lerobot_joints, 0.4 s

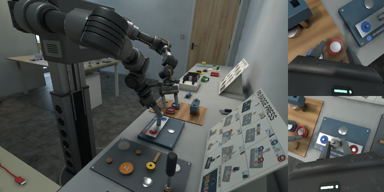R joints 85 9 -118 108 -46 -45 -31, 507 -4 93, 50 28 -82, 50 -87 0, 34. L joints 61 47 -91 108 -39 -28 -93, 508 199 45, 36 -36 -86, -71 -71 0, 69. Torso joints 813. Base. Camera 724 -625 451, -40 83 -38, 89 45 3
{"right_j1.pos": 84.9, "right_j2.pos": 8.8, "right_j3.pos": -118.3, "right_j4.pos": 108.1, "right_j5.pos": -45.7, "right_j6.pos": -44.9, "right_j7.pos": -31.5, "right_grip.pos": 31, "left_j1.pos": 60.7, "left_j2.pos": 46.8, "left_j3.pos": -91.2, "left_j4.pos": 108.1, "left_j5.pos": -39.4, "left_j6.pos": -28.3, "left_j7.pos": -93.3, "left_grip.pos": 63, "t1.pos": 813.0, "forward.pos": 0.0, "left.pos": 0.0, "turn_left.pos": 0.0}

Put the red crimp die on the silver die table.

{"right_j1.pos": 80.8, "right_j2.pos": 8.6, "right_j3.pos": -121.8, "right_j4.pos": 103.7, "right_j5.pos": -37.7, "right_j6.pos": -46.3, "right_j7.pos": -38.3, "right_grip.pos": 25, "left_j1.pos": 58.0, "left_j2.pos": 46.0, "left_j3.pos": -91.8, "left_j4.pos": 105.4, "left_j5.pos": -35.3, "left_j6.pos": -28.7, "left_j7.pos": -97.3, "left_grip.pos": 43, "t1.pos": 813.3, "forward.pos": 0.0, "left.pos": 0.0, "turn_left.pos": 0.0}
